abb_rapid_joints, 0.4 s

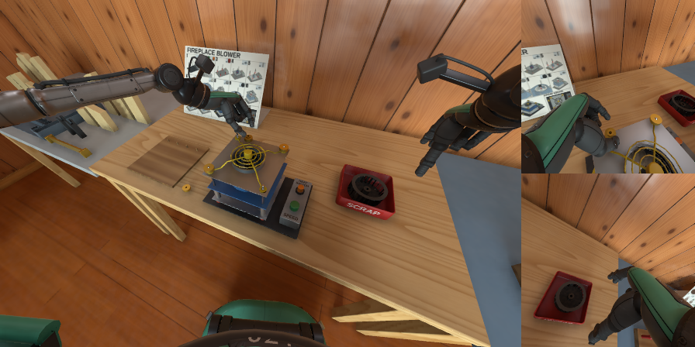R joints 114 82 -92 132 -116 94 -99, 438 -323 228, 0 0 -100, 82 -57 0, 96, tips 15 -12 123, 23 106 124, 6 106 126, -10 40 66, -22 39 60. L joints 103 51 -99 93 114 -38 20, 573 78 188, -20 -53 -82, -93 38 -2, 20, tips 15 -22 125, 15 -71 125, 6 -43 74, -10 -40 66, -22 -39 60. Torso joints 234. Base. Head 4 41. Camera 142 6 482, 66 5 -75, 7 -100 -1
T_ROB_R: MoveAbsJ [113.6,82.2,-92.1,132.0,-116.2,94.2,-99.0], vmax, fine, tool0;
T_ROB_R: g_MoveTo 96.0;
T_ROB_R: Set_thumb [15.4,-12.3,123.0];
T_ROB_R: Set_index [23.4,106.0,124.1];
T_ROB_R: Set_middle [6.1,106.2,125.5];
T_ROB_R: Set_ring [-9.9,40.1,65.9];
T_ROB_R: Set_little [-21.5,38.7,59.8];
T_ROB_L: MoveAbsJ [103.4,50.6,-99.4,92.7,114.4,-38.2,20.0], vmax, fine, tool0;
T_ROB_L: g_MoveTo 20.3;
T_ROB_L: Set_thumb [15.1,-22.0,124.6];
T_ROB_L: Set_index [15.0,-71.3,125.0];
T_ROB_L: Set_middle [6.1,-43.4,74.0];
T_ROB_L: Set_ring [-10.0,-40.2,66.3];
T_ROB_L: Set_little [-21.6,-38.8,59.9];
Set_torso [233.5];
Set_base [0.0,0.0,0.0];
Set_head [4.0,41.1];

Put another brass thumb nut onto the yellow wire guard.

T_ROB_R: Set_thumb [15.5,-12.4,123.2];
T_ROB_R: Set_index [23.4,106.0,124.2];
T_ROB_R: Set_middle [6.0,106.7,125.5];
T_ROB_R: Set_ring [-9.9,40.0,65.9];
T_ROB_R: Set_little [-21.3,38.6,59.8];
T_ROB_L: MoveAbsJ [102.5,50.8,-99.8,92.9,113.6,-37.1,20.4], vmax, fine, tool0;
T_ROB_L: g_MoveTo 20.1;
T_ROB_L: Set_thumb [15.3,-22.1,123.9];
T_ROB_L: Set_index [14.8,-71.5,125.0];
T_ROB_L: Set_middle [6.1,-43.4,74.1];
T_ROB_L: Set_ring [-10.0,-40.2,66.4];
T_ROB_L: Set_little [-21.4,-38.9,60.0];
Set_base [0.0,0.1,0.0];
